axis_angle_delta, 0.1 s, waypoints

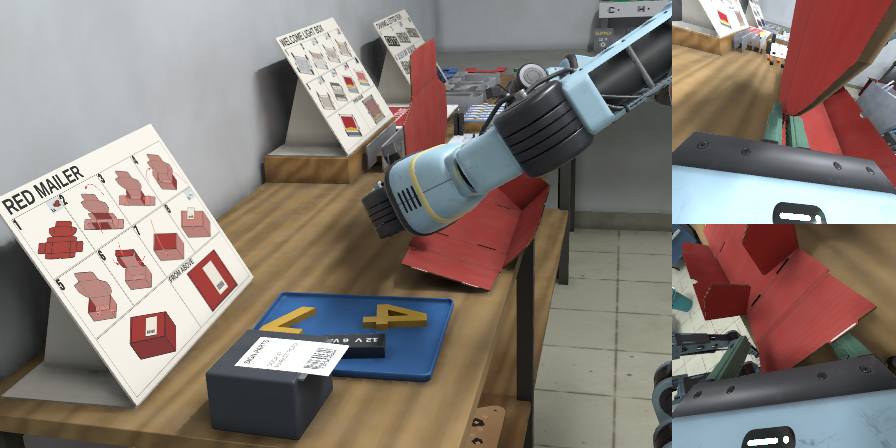R 408 -230 59, 16 71 -69, 91 -38 -18, 101. L 503 95 94, -1 -98 -19, -100 1 1, 7. Base. Camera 164 1534 541, 31 -90 -31, -95 -31 -6

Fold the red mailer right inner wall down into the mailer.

right position: -2.4 1.0 1.3; rotation: -0.19 -0.98 0.00 11.9; gripper: 10.8
left position: 0.6 0.0 -3.6; rotation: 0.46 -0.08 0.89 0.9; gripper: 0.4
base: 0.0 0.0 0.0
